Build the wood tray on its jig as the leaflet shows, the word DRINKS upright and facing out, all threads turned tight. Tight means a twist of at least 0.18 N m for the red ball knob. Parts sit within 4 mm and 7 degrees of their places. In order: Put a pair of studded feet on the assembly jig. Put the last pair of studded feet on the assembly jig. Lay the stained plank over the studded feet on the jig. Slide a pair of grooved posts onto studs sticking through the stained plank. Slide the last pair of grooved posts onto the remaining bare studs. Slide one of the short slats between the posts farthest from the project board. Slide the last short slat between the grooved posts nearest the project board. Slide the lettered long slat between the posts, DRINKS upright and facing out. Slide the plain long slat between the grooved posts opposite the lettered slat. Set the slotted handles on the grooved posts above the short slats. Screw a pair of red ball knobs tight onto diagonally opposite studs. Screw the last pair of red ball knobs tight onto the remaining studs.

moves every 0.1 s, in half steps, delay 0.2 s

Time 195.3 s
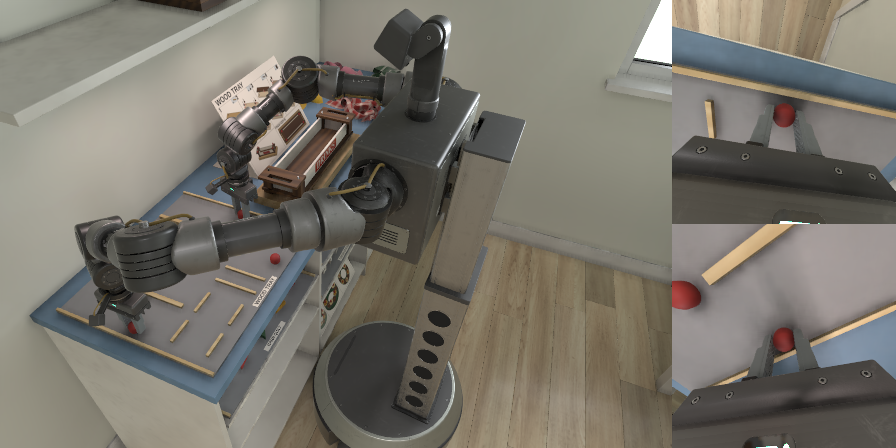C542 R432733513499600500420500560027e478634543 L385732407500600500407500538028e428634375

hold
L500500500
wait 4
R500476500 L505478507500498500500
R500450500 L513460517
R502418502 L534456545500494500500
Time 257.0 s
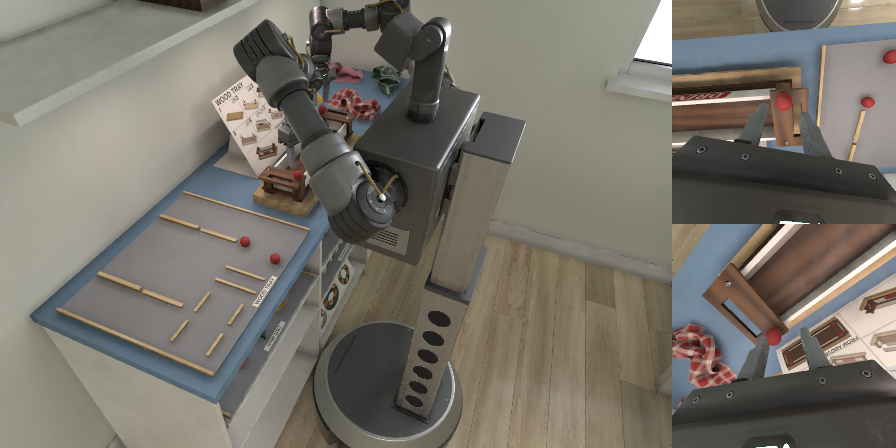C542 R488695628500600501429501430044e546611616 L476692529500600500437500422044e466589475

R484526450500472500500
R487518461500478502500
R494510477
R499502492500496500500 L500500498
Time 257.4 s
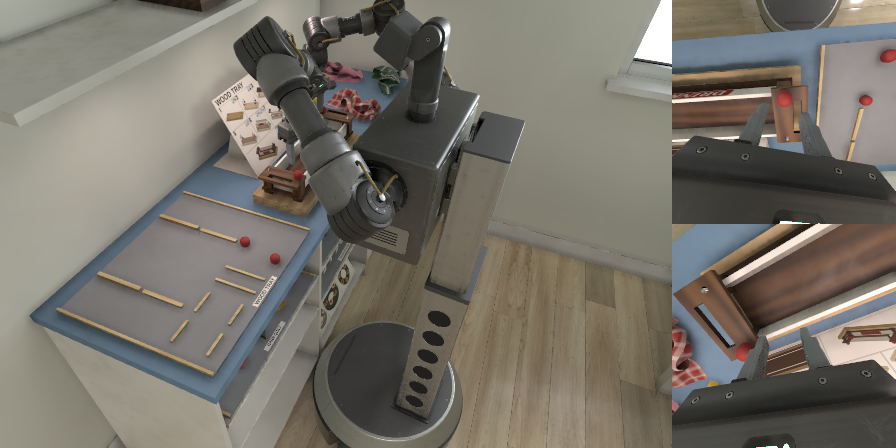C542 R485700617501600501446501416044e543612615 L475690530500600500437500422044e466588474

R500500498
hold
hold
hold
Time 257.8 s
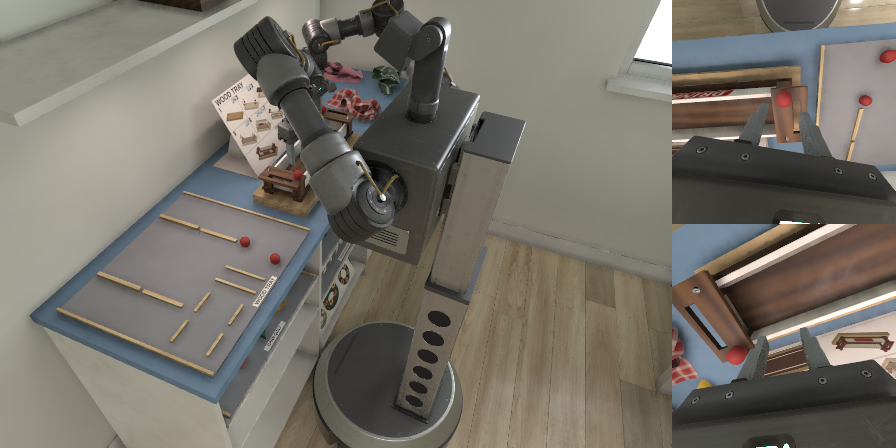C542 R484701615500600501449501414044e542613615 L476690530500600500437500422044e466588474

hold
Le484514499
Le472526498
Le468532499
Le478526500
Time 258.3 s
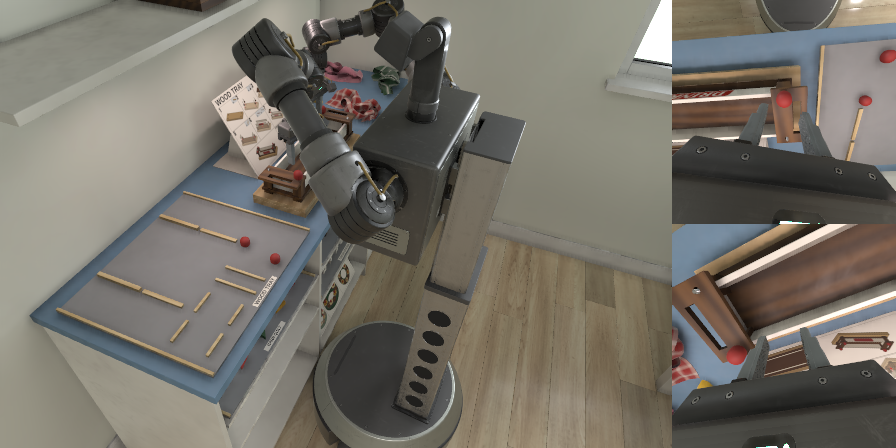C542 R484701615500600501449501414044e542613615 L476690530500600500437500422044e465589474

hold
hold
hold
hold
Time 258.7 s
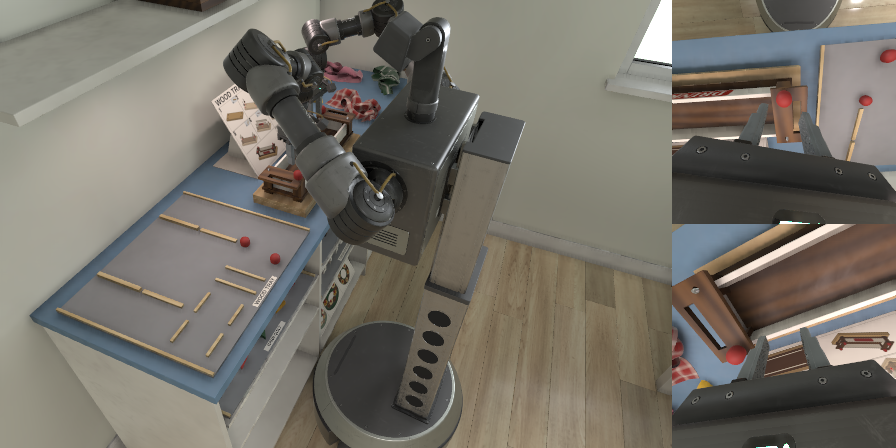C542 R484701615500600501449501414044e542613615 L475690530500600500437500422044e460594474

hold
B500500504
B500500517
B500500534
R494498495 L496500496 B500500544
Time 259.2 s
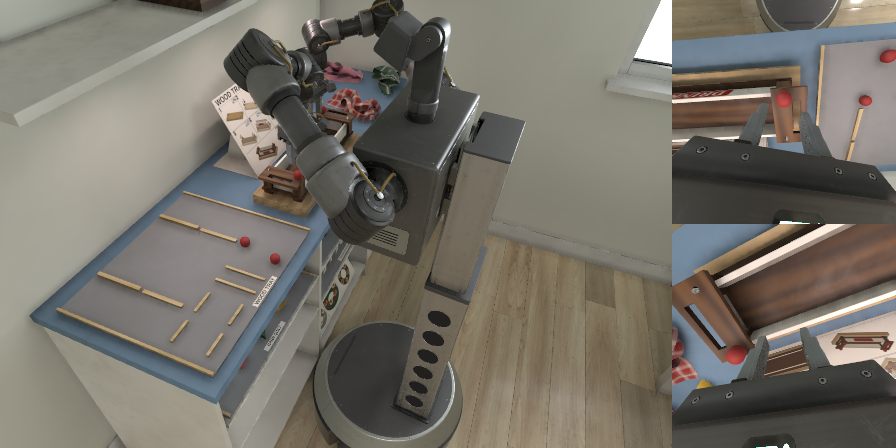C542 R484701615500600501449501414044e541613615 L475690530500600500437500422044e460593474

B500500543
B500500529
R504500502
R509502507 L507498507
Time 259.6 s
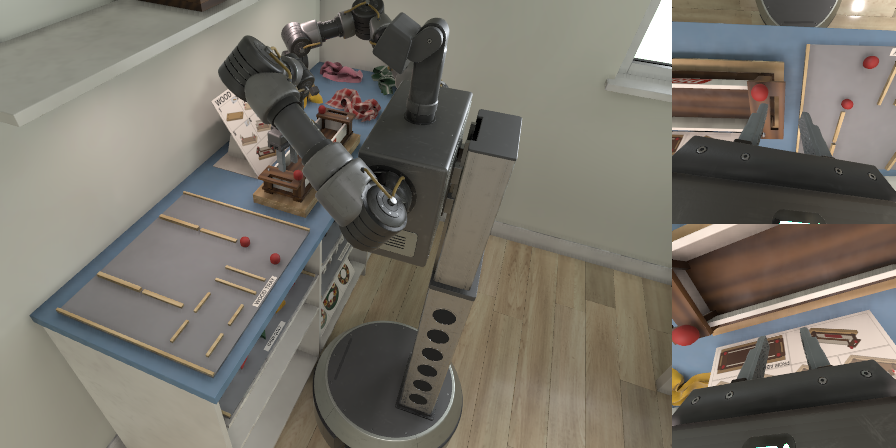C542 R466701605500600501460501408044e524613612 L468690519500600500446500416044e460593462

R507502507
hold
hold
hold
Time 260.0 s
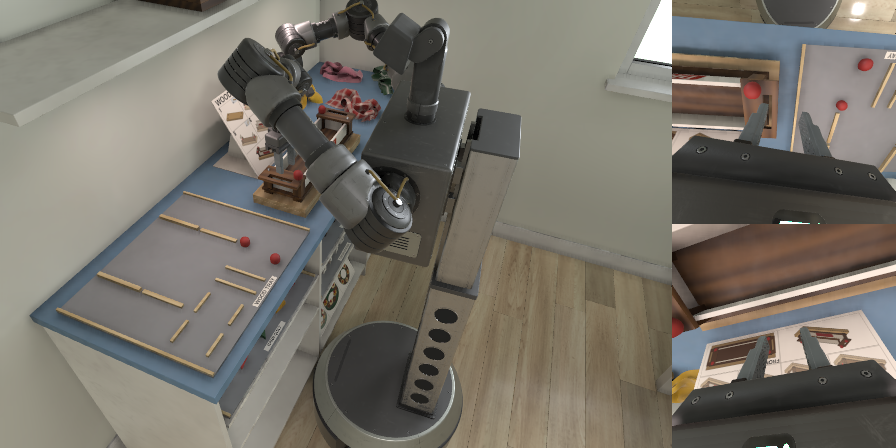C542 R465701604500600501461501408044e522613611 L468690518500600500448500415044e460593460

L500500498
hold
hold
hold
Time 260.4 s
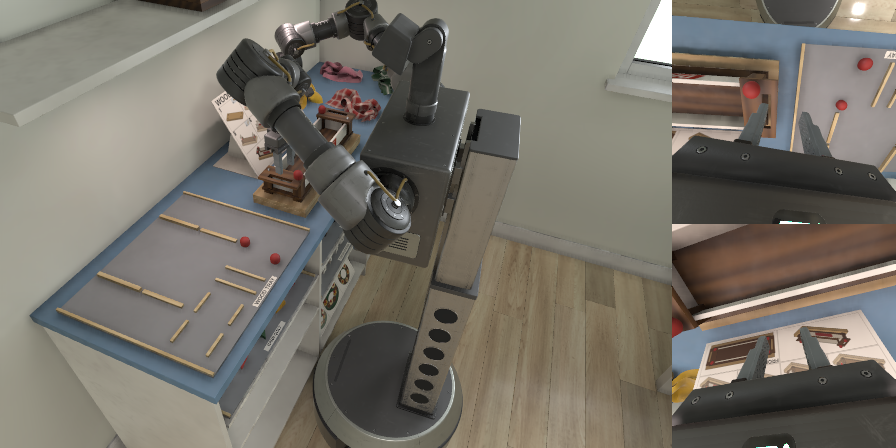C542 R464701603500600501461501408044e522613611 L467690517500600500448500415044e460593460

R497480488500494500500 L499486488500496500500
R496466474500488500500 L498478476500488500500
R492472451500478500500 L496496453500478500500
R490490431500468500500 L494526433500468500500
